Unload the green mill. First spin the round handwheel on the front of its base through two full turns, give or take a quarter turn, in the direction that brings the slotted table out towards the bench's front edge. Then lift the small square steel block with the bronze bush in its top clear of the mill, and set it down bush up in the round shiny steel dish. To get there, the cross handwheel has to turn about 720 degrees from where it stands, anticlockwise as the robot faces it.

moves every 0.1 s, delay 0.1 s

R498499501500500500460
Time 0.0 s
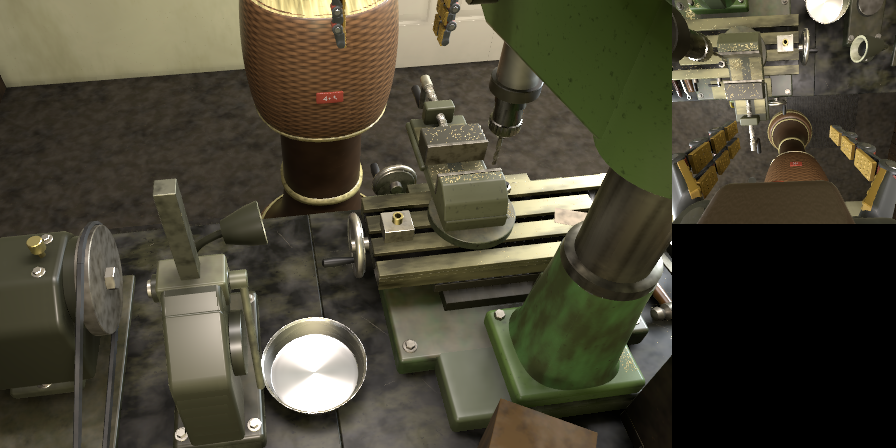C548 R523615444501600500401501485132e499503538

R496505506499500497460
R491515512499501494460
R485527521498502490500
R481535526498502486500
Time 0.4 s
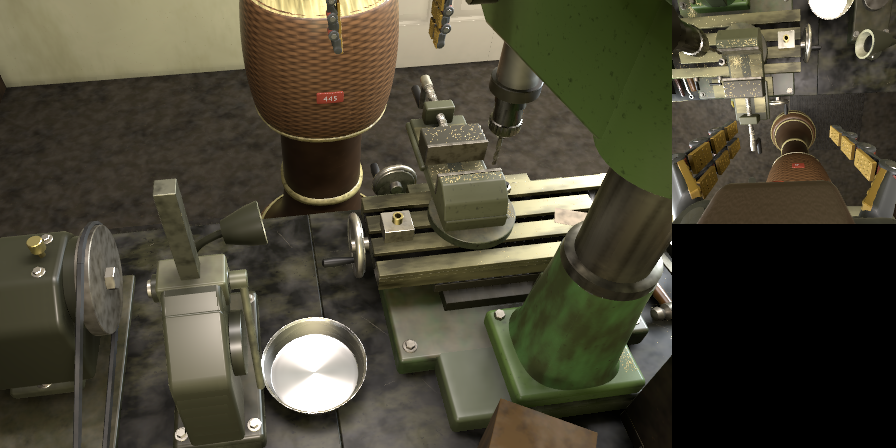C548 R519623449511599498401510487127e496503541

R480540530497502484460
R480542530497502484460
R482545529497502484460
R484547527497502483460
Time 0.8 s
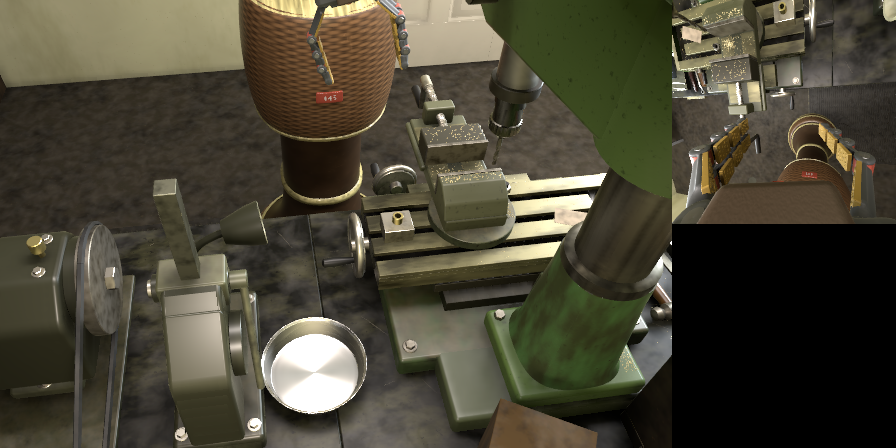C548 R512641461534594493406533489093e491505544

R489549524496502483462
R494551521496503483500
R499553517497503483500
R504553513497502483500
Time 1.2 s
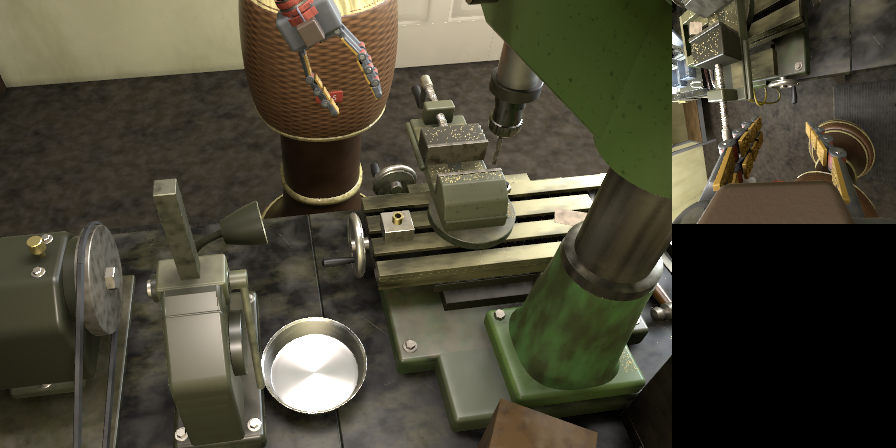C548 R510659468553584488415552491061e484515534

R508549508497502485500
R510544505497502487500
R510536503497501489500
R509529503497501491500
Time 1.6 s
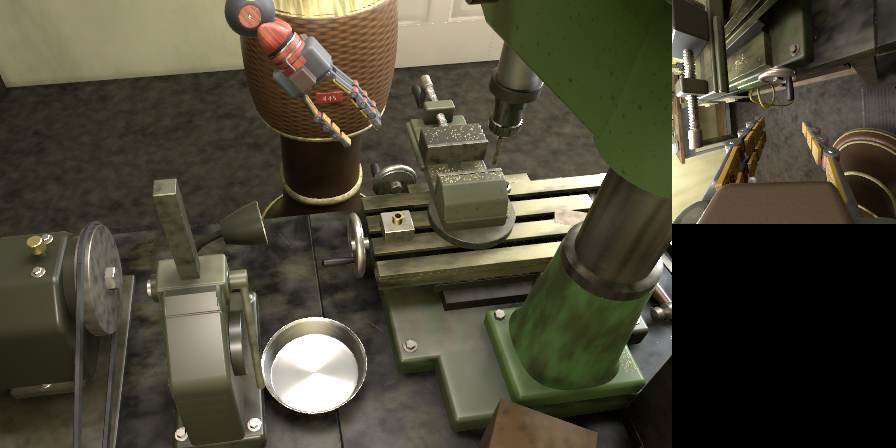C548 R513678470568572484427567491060e477532519

R506518502498501494500
hold
hold
R499499501
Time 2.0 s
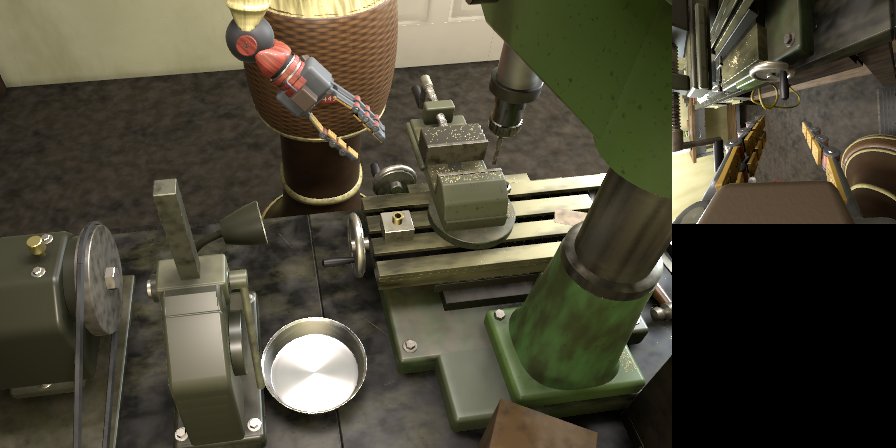C548 R515683470571568482430571490060e475538516

hold
hold
R498499501
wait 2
R499499499500499500476
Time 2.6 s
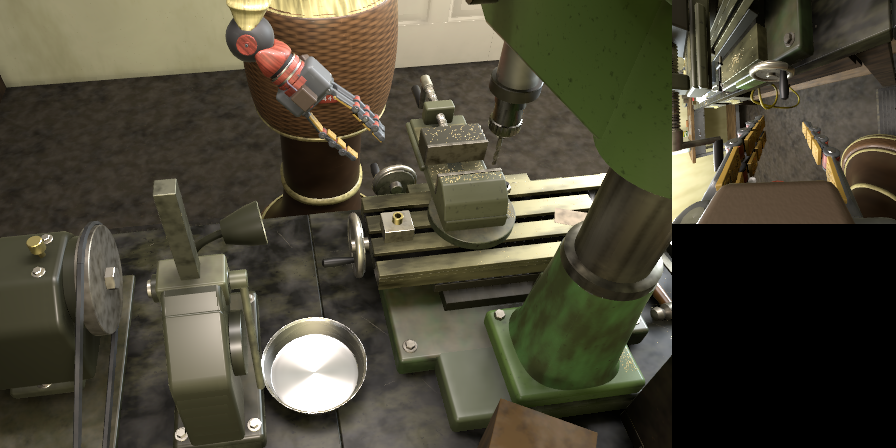C548 R515683470571568482430571490060e475538516

R501501492502498500500
R502503483504496501500
R505506476505495501500
R507508474506494501500
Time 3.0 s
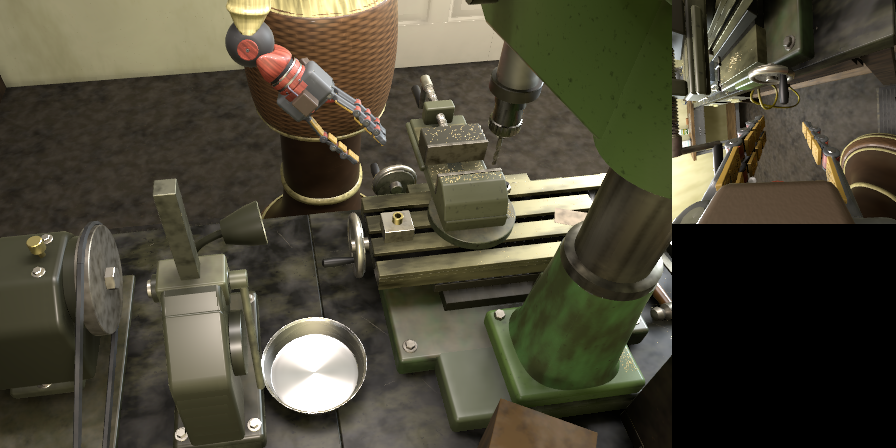C548 R516685464571569489430571490057e476540510

R509509479505495500500
R509509484504496500500
R509508490502497500500
R508506493501498501500
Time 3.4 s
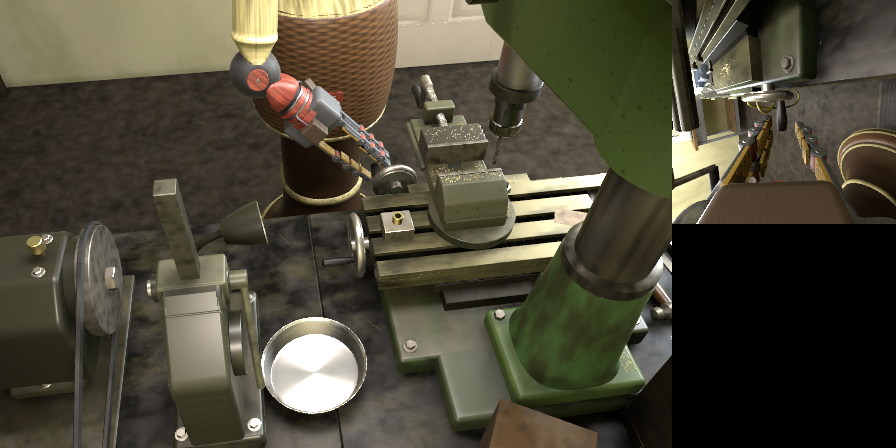C548 R520688457571570498430571490036e478545500

R504503497
R500501500500500500500
hold
hold
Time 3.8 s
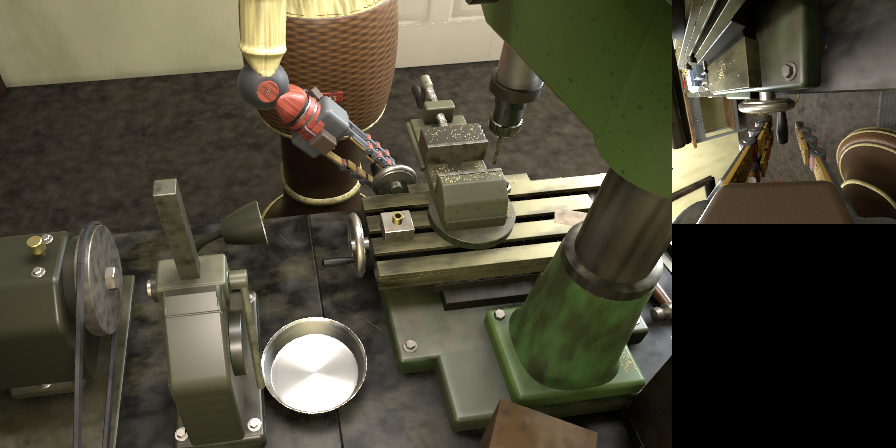C548 R522690455571570500430571490036e479546499

hold
hold
R499498501
hold
R499498501
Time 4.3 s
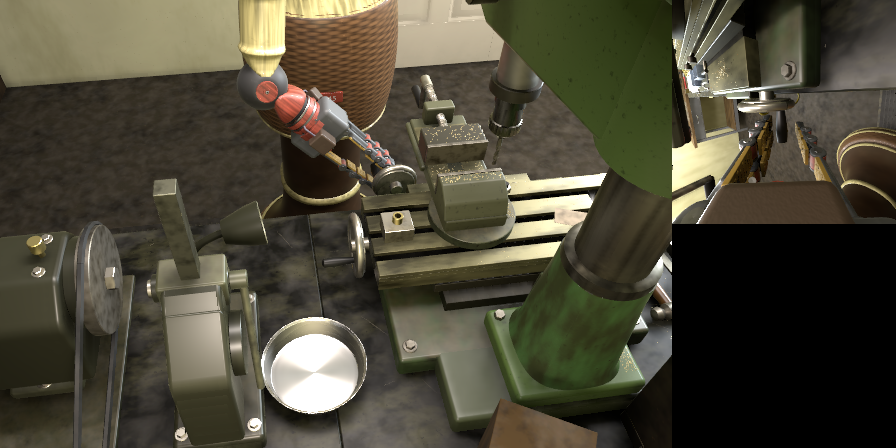C548 R522690455571570500430571490036e479546499

hold
hold
R499499501500500500476
hold
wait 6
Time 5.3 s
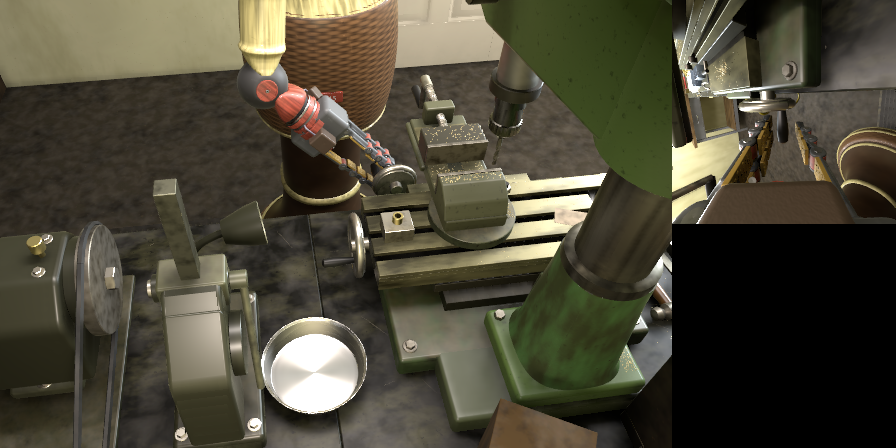C548 R522690455571570500430571490034e479546499

hold
hold
hold
hold
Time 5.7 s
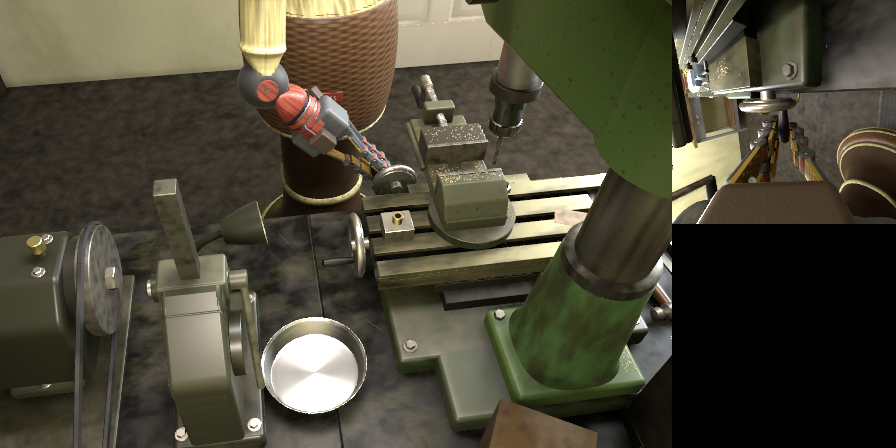C548 R522690455571570500430571490015e479546499

R498496500
R498491501
R503484501
R511479502500500499507
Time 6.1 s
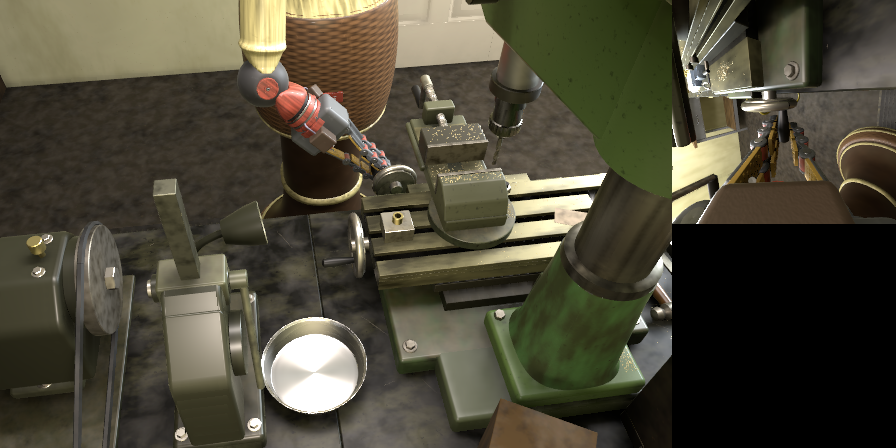C548 R522687455570571500429570490016e480544501

R520481504500500499505
R527490505
R527500505
R524510505
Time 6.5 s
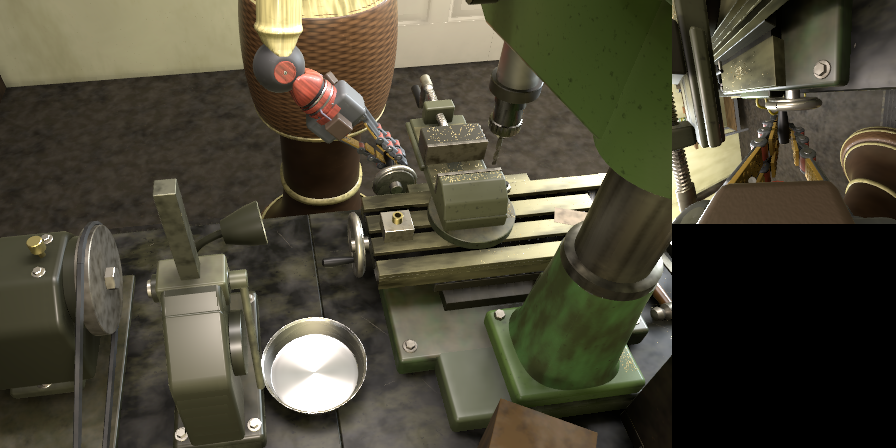C548 R531683457570571500429570490014e486540503

R516519504
R507526503
R495530501
R481529499
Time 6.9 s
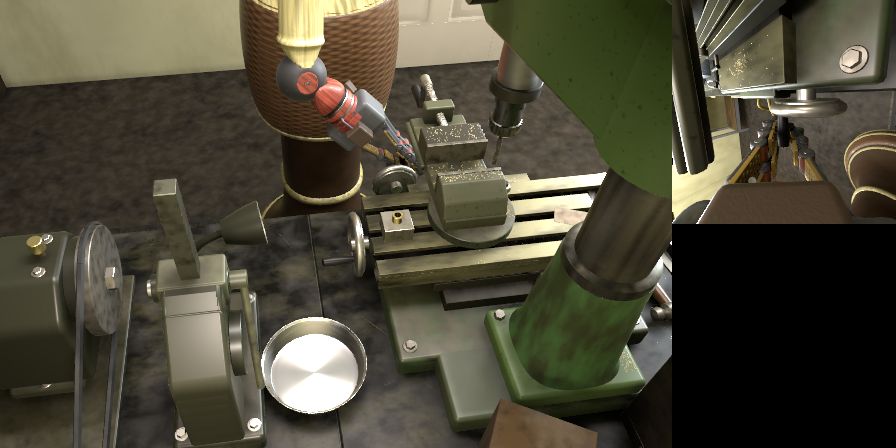C548 R539691458570571500429570489015e489547499

R466521497
R458507496
R464493496
R474484497499500500500
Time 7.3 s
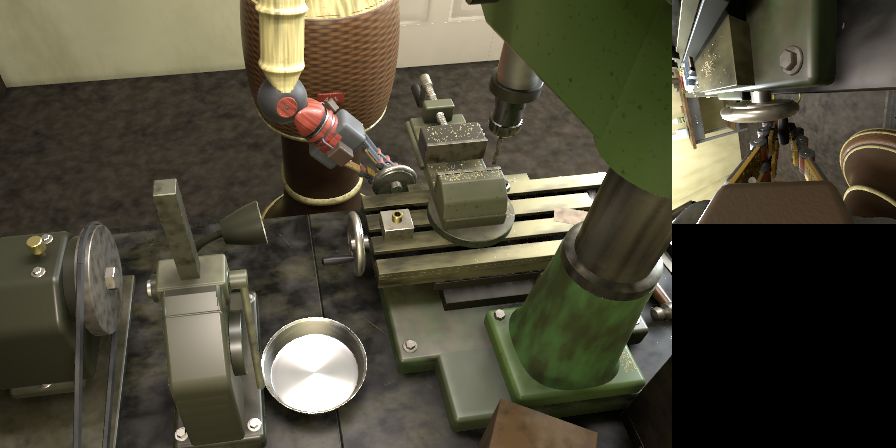C548 R525695456571570500430571490014e481551497

R483479499
R490475500
R498472501
R508473502
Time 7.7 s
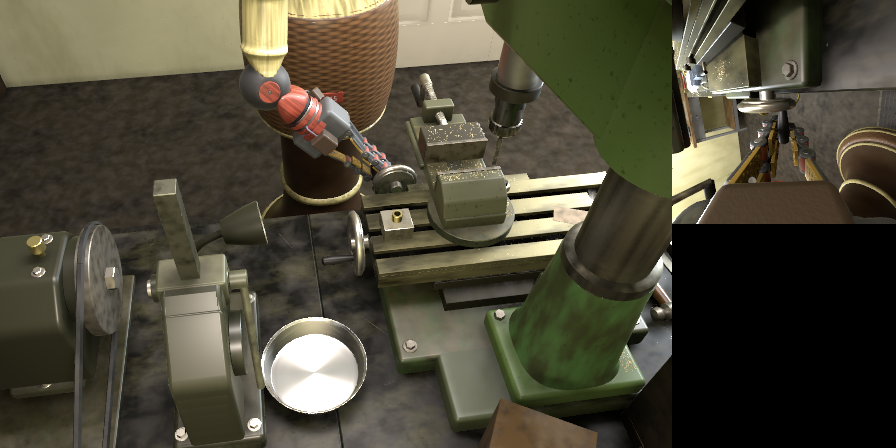C548 R523688456571571500430570490014e480544501

R518479503
R524488504
R526500505
R524511504
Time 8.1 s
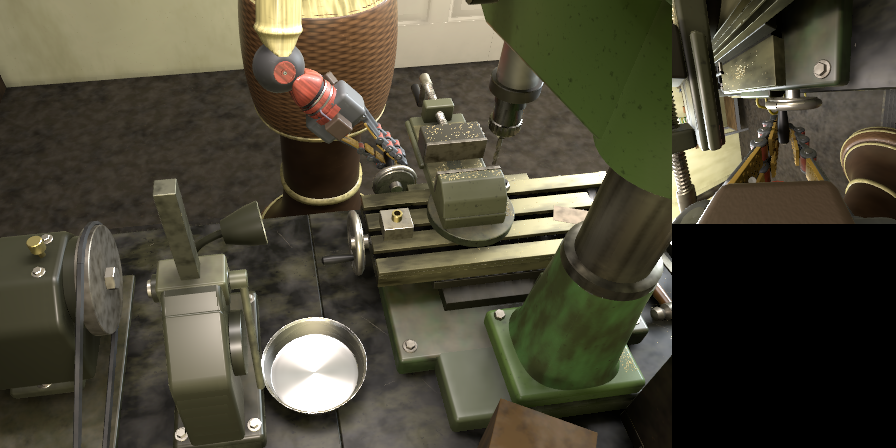C548 R531683457571571500429570490014e486540504

R517520504
R507527502
R494530501
R480529499
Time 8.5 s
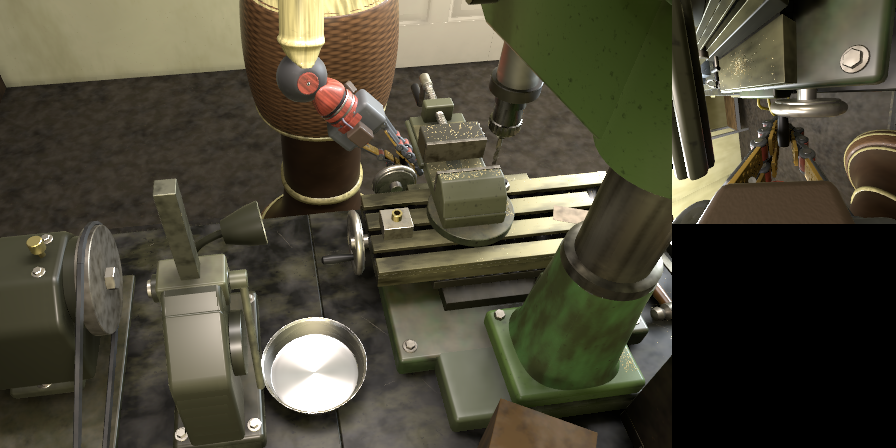C548 R539693458570571501429570489013e489547500

R466520497
R458506495
R462492496
R472483497
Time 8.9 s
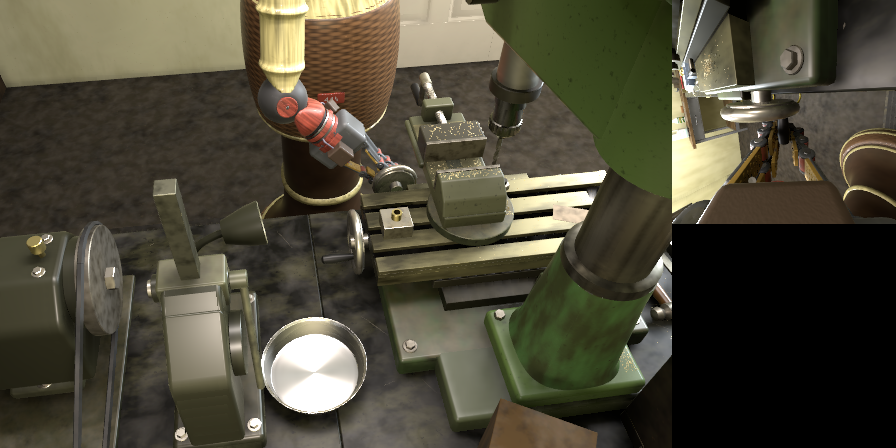C548 R525695456572570500431571490013e481551497

R484482499
R490484499
R493486500
R494491500
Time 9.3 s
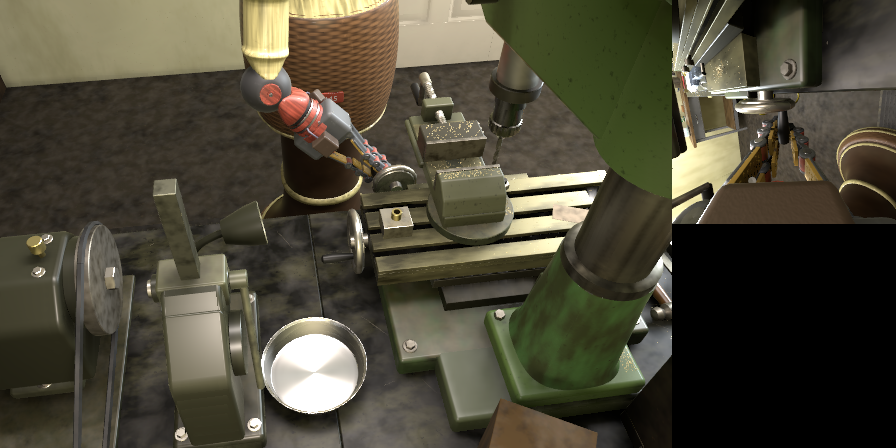C548 R523690456571571500430570490014e480547500

hold
hold
R495497500500501500540
R495497500500501500540
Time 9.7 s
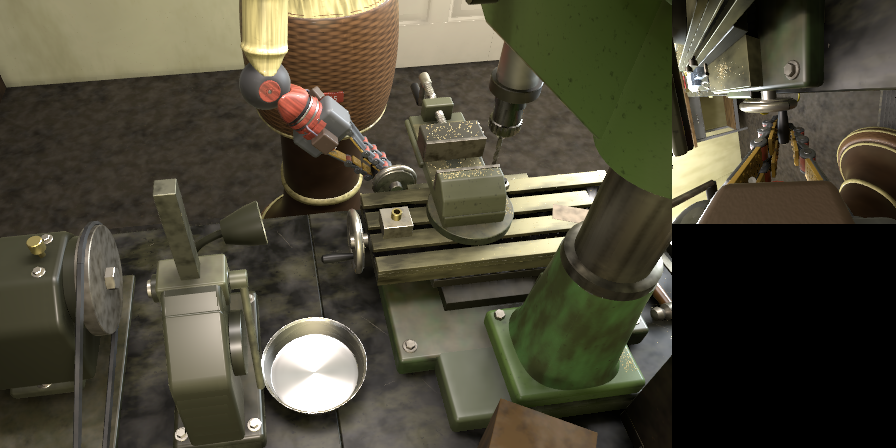C548 R523690456571571500430570490014e480546500

R495497500499500499540
R495497500499500499540
R498500501500500500539
R500500501
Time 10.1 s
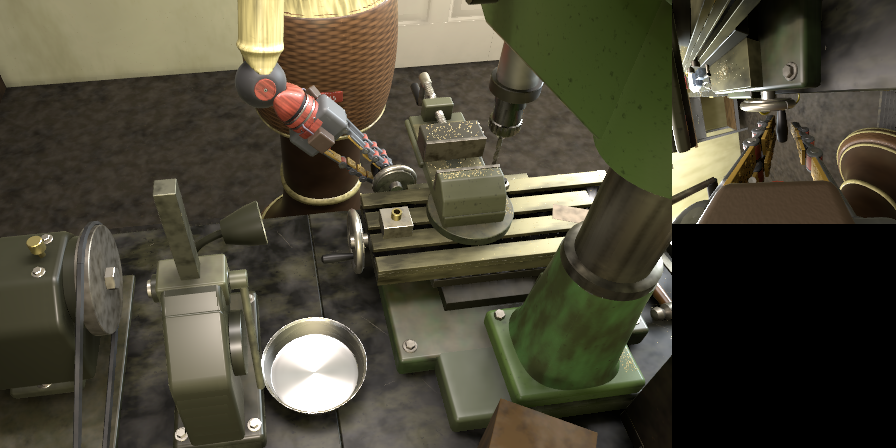C548 R521689455571570500430571490041e479546500

hold
hold
hold
hold
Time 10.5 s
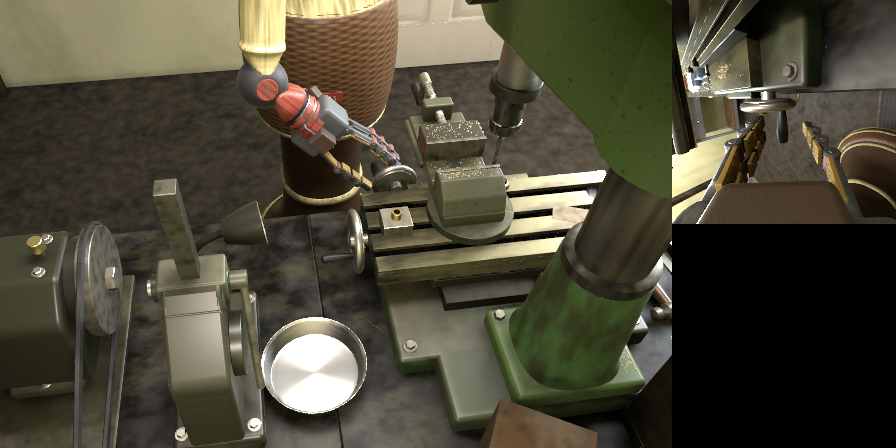C548 R522689455571571500430570490060e479546500

R499499501
hold
R498498501
R492493502
R486485503
R480473503499500502500
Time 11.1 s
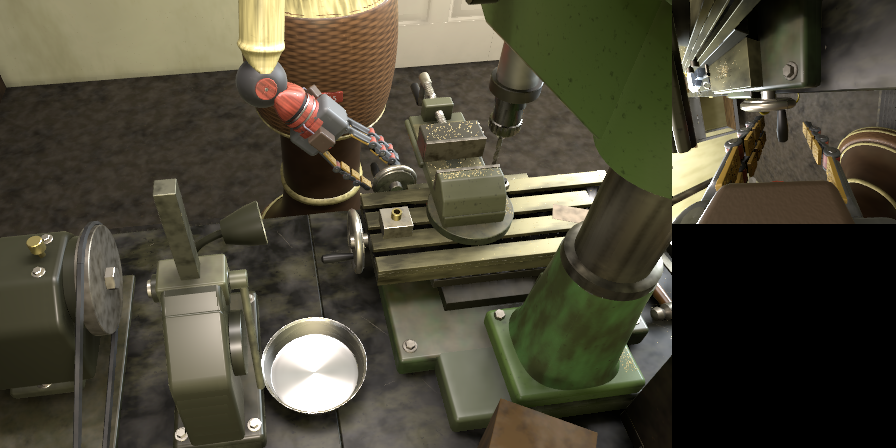C548 R520688456571571500430570490061e478544502

R478463501497501506500
R483455495495501511500
R492451489494501516500
R499452482493502518500
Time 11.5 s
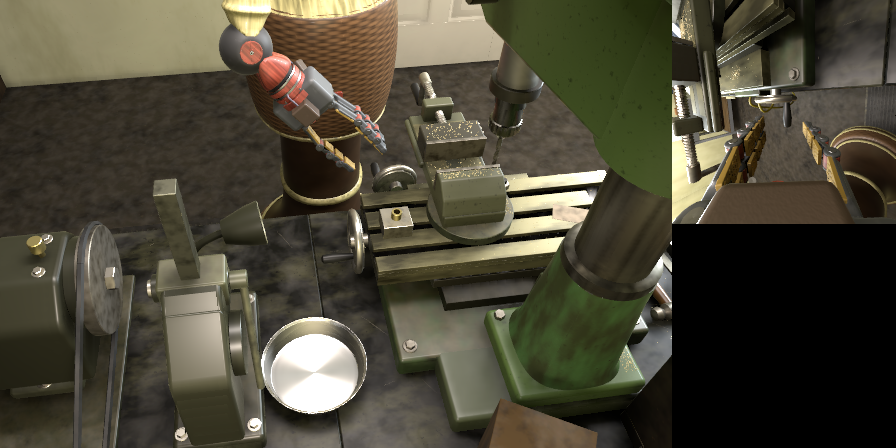C548 R513672455563577495423562487061e481528516

R502456477493502519500
R504464470493502519500
R506470462492501519500
R508475458492501518500
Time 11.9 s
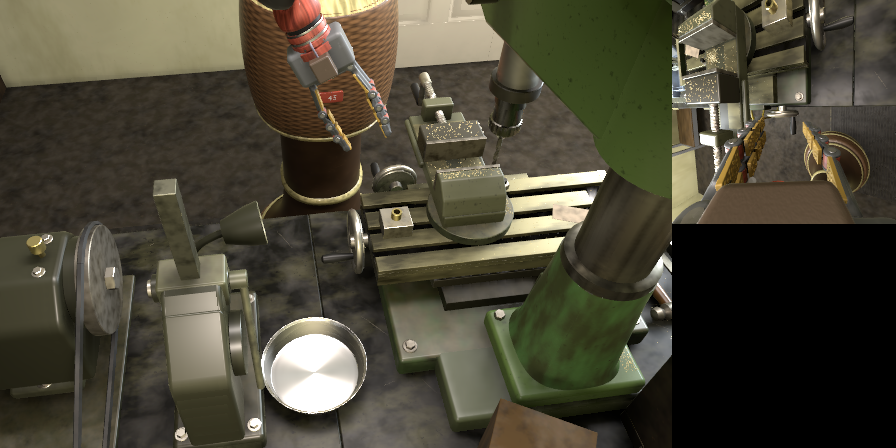C548 R515656444540591485408537485060e490516526

R510476455492502518500
R511480452492502517500
R511485451493502515500
R509493454495501511500
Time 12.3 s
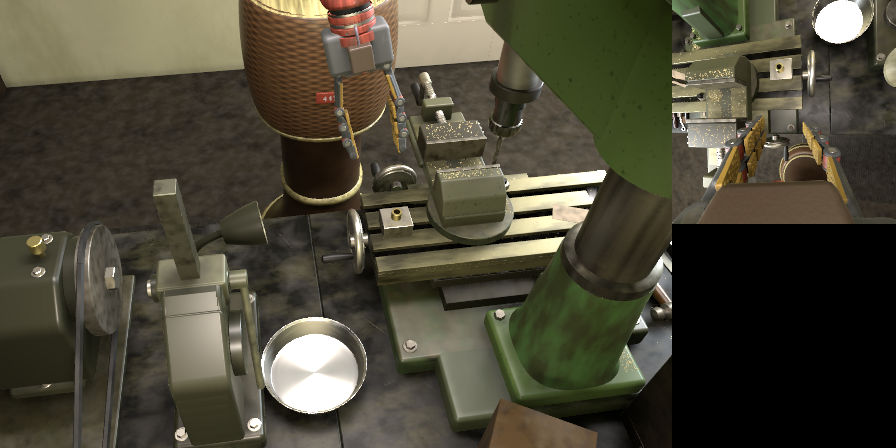C548 R519647425516595475402512484060e498514521

R507498459496501507500
R504502468497501504500
R502502477498501503500
R500501489
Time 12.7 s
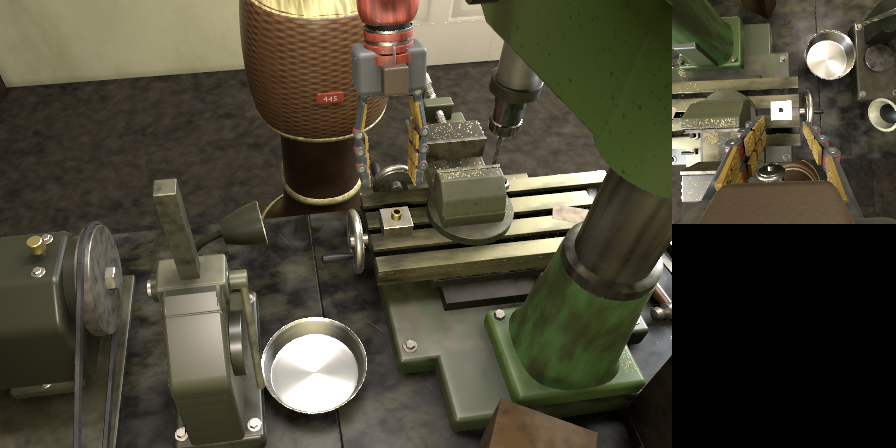C548 R523647408505595470401501485061e502518512

hold
R498499502499500500500
R498499502
hold
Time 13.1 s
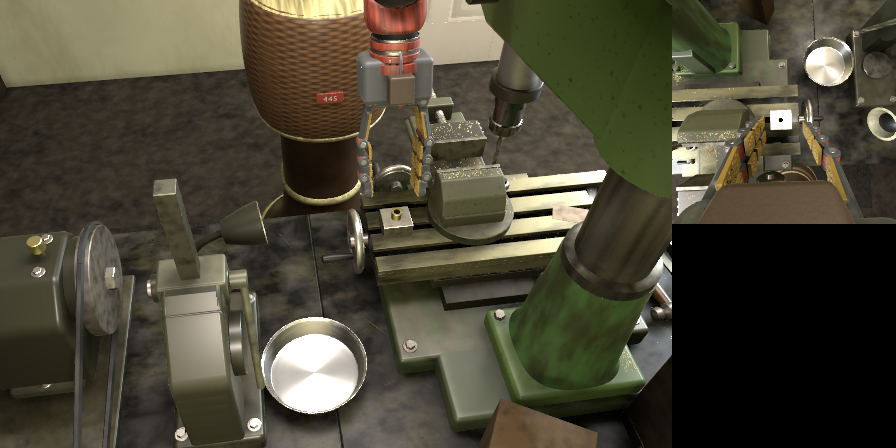C548 R523647407504595469401500486060e503518512

R499501500
R501510499
R504520497
R504526496
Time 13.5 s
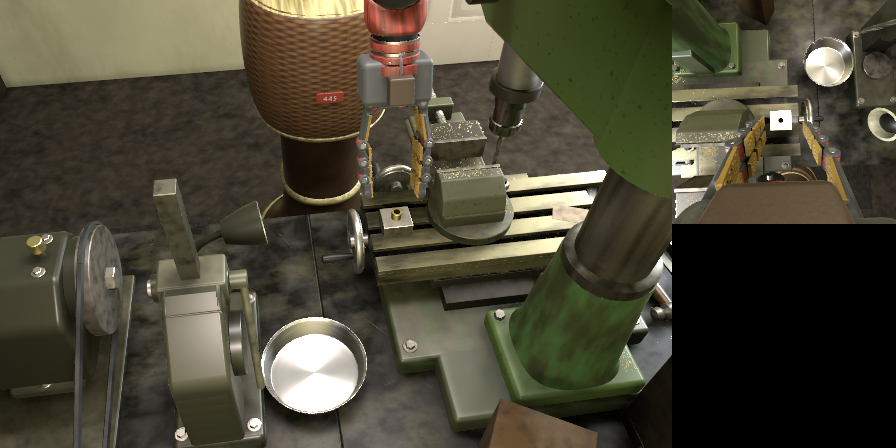C548 R524650407504595469401500486061e504521509

R503526494
R501521496
R500514497
R499506499
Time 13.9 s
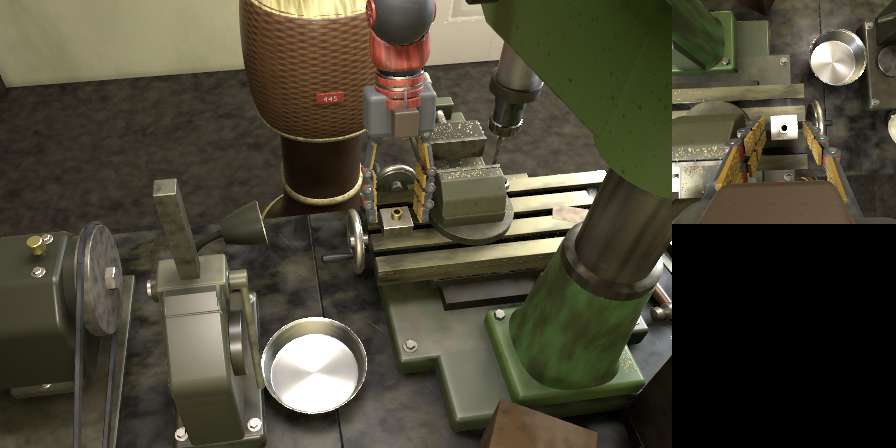C548 R526661404504595470401500486061e505526503

hold
R498499501
hold
hold
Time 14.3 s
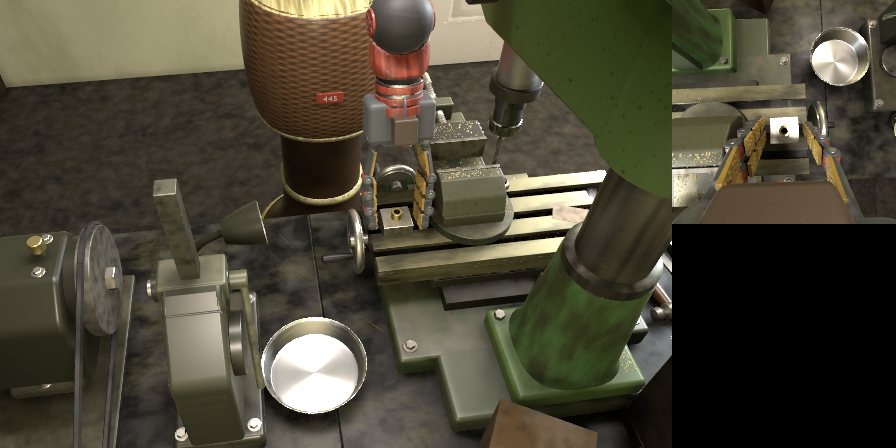C548 R525661404504595469401500486060e505526503

hold
R499499501500501500460
R499499501500501500460
R499499501500500500460
hold
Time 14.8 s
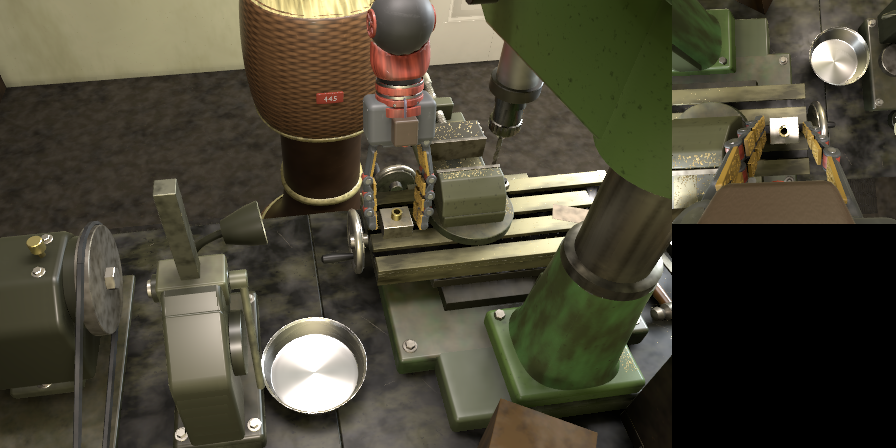C548 R526661404504595470401500486052e505526503

R498499501500500499460
R498499501500500499460
R498499501500500500490
R499499502500500500490
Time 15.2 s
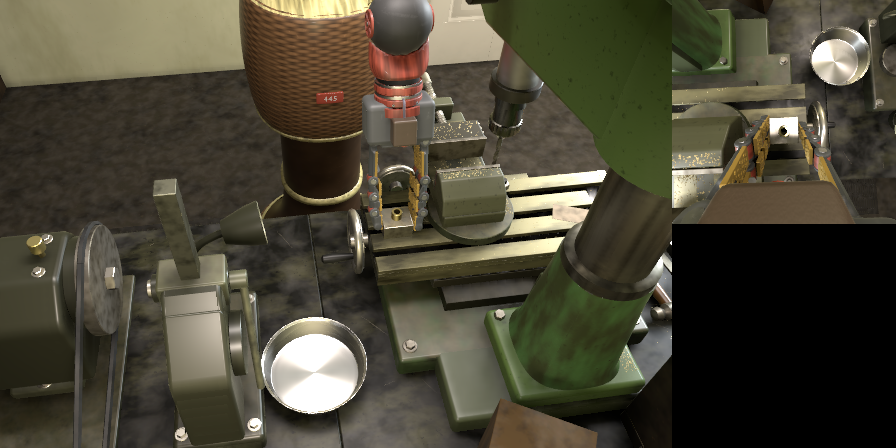C548 R525661404504595470401500486043e505526503

R499499501500500500490
hold
hold
hold
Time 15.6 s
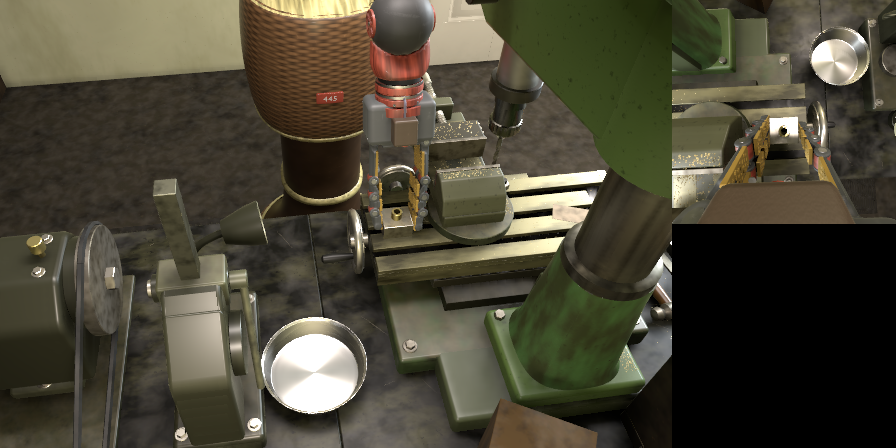C548 R525661404504595470401500486043e505526503

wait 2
R499489502
R498478502
R495468497
R489466492
R479474480
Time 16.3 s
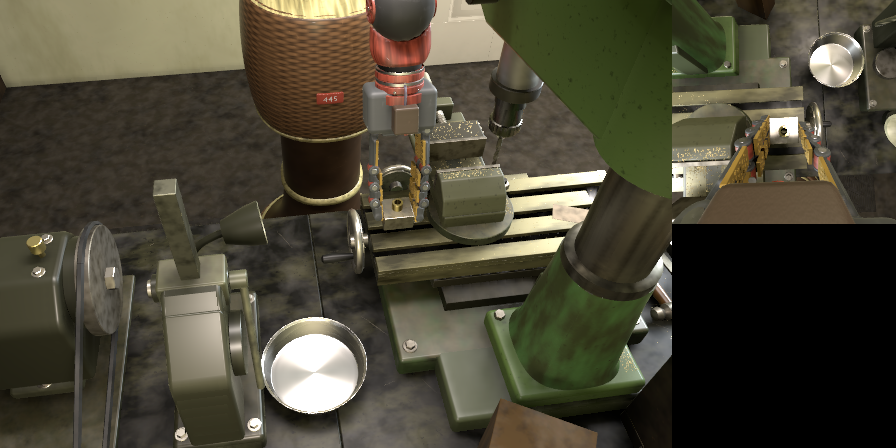C548 R524652402504595470401500486043e503522506

R471485468
R465496460
R463499458
R463501459
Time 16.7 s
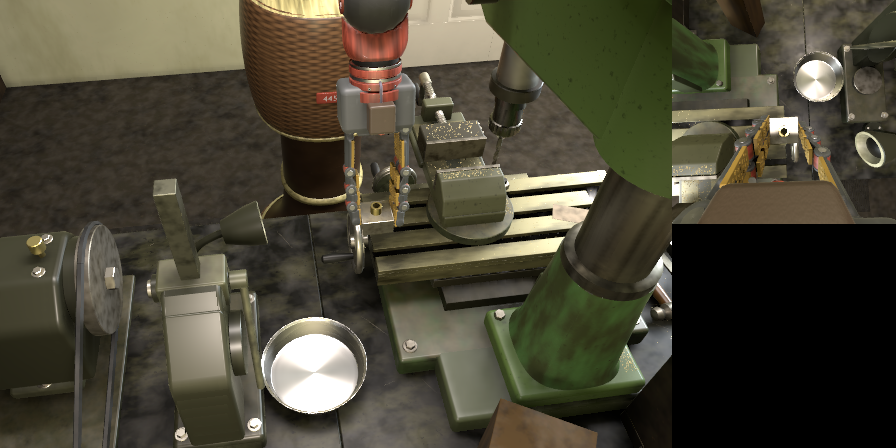C548 R511649387505596471401501486043e498527497

R464503460
R466510462
R469517463
R480531470
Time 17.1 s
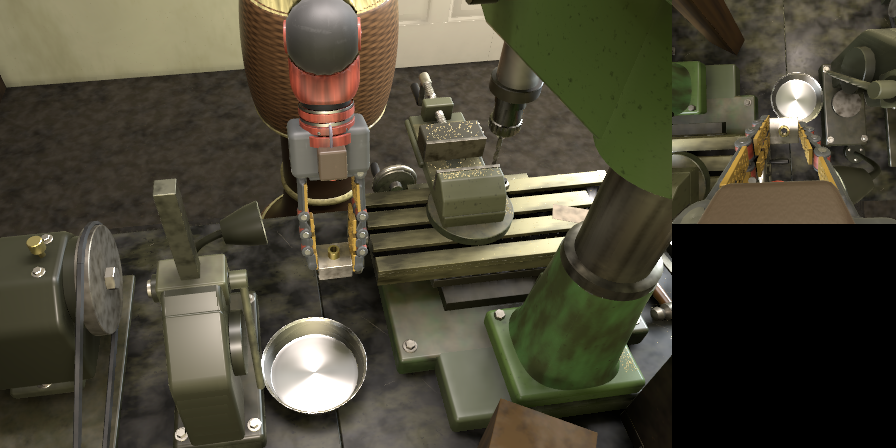C548 R499652372505595471401501486043e492538485

R491541478
R499544487
R501538491
R501529494
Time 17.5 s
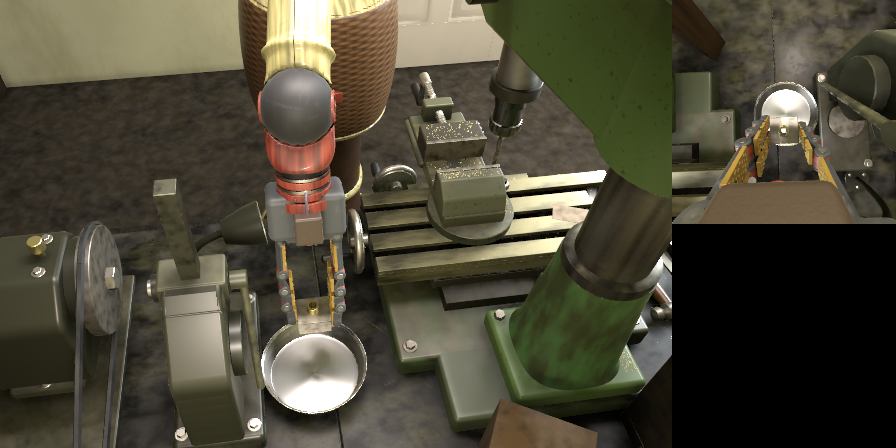C548 R496668363504595470401500486043e492551476

R500523496
R500512498
hold
hold
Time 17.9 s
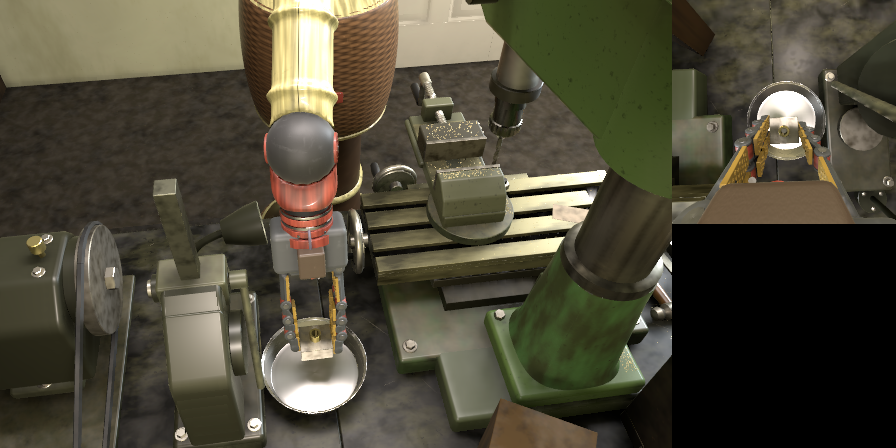C548 R496677361504595470401500486043e492556473

hold
hold
hold
R499508498
